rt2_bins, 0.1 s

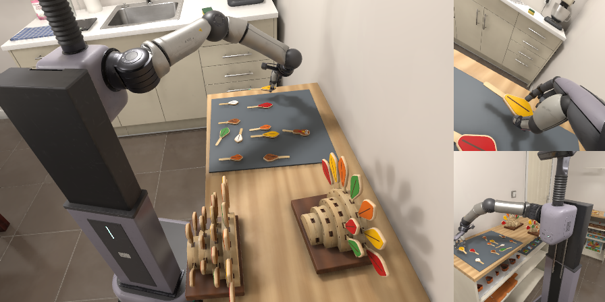R 471 -476 58, -5 34 -94, 99 14 0, 19, tips 12 17 104, 13 61 105, 6 37 56, -9 35 50. Base. Camera -621 -621 712, 70 24 -67, 23 -97 -11

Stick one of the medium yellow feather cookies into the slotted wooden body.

0 128 128 128 128 128 128 243 128 128 128 128 128 128 128 128 128 128 128 128 128 128 128
